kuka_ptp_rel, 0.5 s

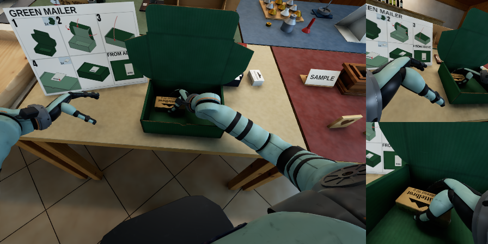R joints 22 35 -26 107 32 -59 99, 538 -156 29, 28 61 -74, 91 -41 0, 57, tips 12 4 104, 17 73 105, 3 73 105. L joints 31 40 -20 107 90 -58 57, 507 93 145, -16 -84 -52, -98 17 2, 81, tips 13 10 103, 18 -89 104, 3 -89 105. Torso joints 228. Base. Head -21 50. Camera 137 -27 558, 48 -23 -84, -36 -93 5

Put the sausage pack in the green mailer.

R: PTP_REL {A1 -0.77, A2 8.47, A3 5.48, A4 12.17, A5 11.22, A6 -9.91, A7 4.67}
R: GRIP(70.5)
R: SET_thumb({thumb_x 0.1, thumb_y -2.9, thumb_z 0.1})
R: SET_index({index_x 0.0, index_y 3.6, index_z 0.0})
R: SET_middle({middle_x 0.0, middle_y 3.4, middle_z 0.0})
L: PTP_REL {A1 10.98, A2 -14.54, A3 -8.79, A4 -22.62, A5 -1.89, A6 1.05, A7 -17.07}
